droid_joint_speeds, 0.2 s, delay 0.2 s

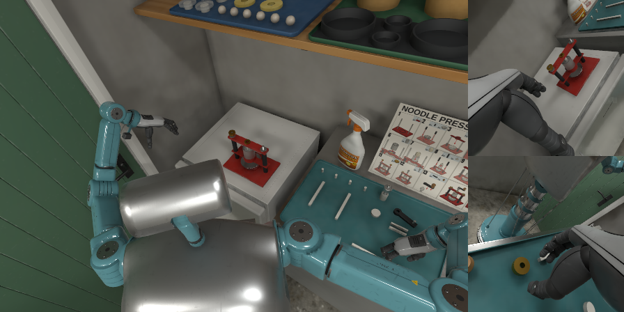R joints 89 130 -105 93 125 -89 -124, 77 -570 54, 0 0 -100, 17 98 0, 46, tips 15 16 124, 24 77 126, 6 77 125. L joints 79 30 -31 81 78 -101 -21, 552 198 271, 0 0 -100, -50 86 0, 96, tips 15 12 123, 21 -106 124, 4 -106 125. Torso joints 342. Base. Camera -199 -162 986, 65 8 -76, -5 -99 -15

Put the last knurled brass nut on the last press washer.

[0.01, 0.04, -0.06, 0.01, -0.02, 0.02, -0.05, 0.52, 0.000, 0.000, 0.000, 0.000, 0.000, 0.000, 0.000, 0.000, 0.000, 0.00, 0.00, 0.00, 0.00, 0.00, 0.00, 0.00, 0.00, 0.000, 0.000, 0.000, 0.000, 0.000, 0.000, 0.000, 0.000, 0.000, 0.000, 0.000, 0.000, 0.00]
